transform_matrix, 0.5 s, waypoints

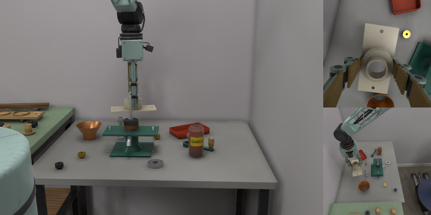R 603 -815 147, -2 2 -100, -83 55 2, 72. Base. Camera -550 45 512, 72 -64 -27, -66 -75 -1
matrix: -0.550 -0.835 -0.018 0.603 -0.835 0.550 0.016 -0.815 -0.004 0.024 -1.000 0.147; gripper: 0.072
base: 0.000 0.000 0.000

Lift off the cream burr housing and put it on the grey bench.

matrix: -0.502 -0.865 -0.002 0.614 -0.865 0.502 -0.002 -0.825 0.003 0.001 -1.000 0.052; gripper: 0.063
